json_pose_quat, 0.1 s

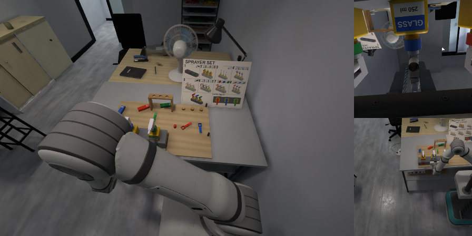R 326 434 952, 100 0 -1, 0 100 -1, 19. Base. Camera -1 158 1489, 62 7 -78, 11 -99 0
{"arm": {"position": [0.326, 0.434, 0.952], "rotation": [0.705, -0.003, 0.709, -0.001], "gripper": 0.019}, "base": [0.000, 0.000, 0.000]}

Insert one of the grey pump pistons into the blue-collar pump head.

{"arm": {"position": [0.319, 0.434, 0.953], "rotation": [0.705, 0.000, 0.709, -0.001]}}
